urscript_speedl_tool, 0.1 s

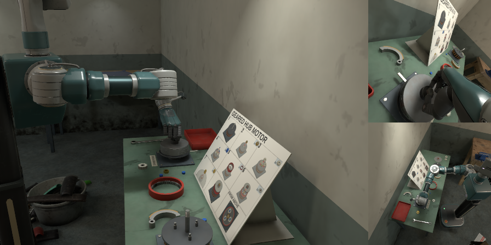R -39 495 1236, 0 100 0, 44 0 -90, 9, tips 17 29 106, 18 62 107, 6 43 74, -10 41 66, -21 39 59. Base. Camera 585, 0 32 95, 100 -1 0

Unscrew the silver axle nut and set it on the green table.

speedl(in_tool([0.000, 0.000, 0.000, -0.01, -0.01, -1.12]), a=5)
rq_move(255)
set_thumb([0.010, 0.039, -0.012])
set_index([0.010, -0.038, -0.013])
set_middle([0.000, 0.000, 0.000])
set_ring([0.000, 0.000, 0.000])
set_little([0.010, 0.000, 0.000])
set_base([0.000, 0.000, 0.00])
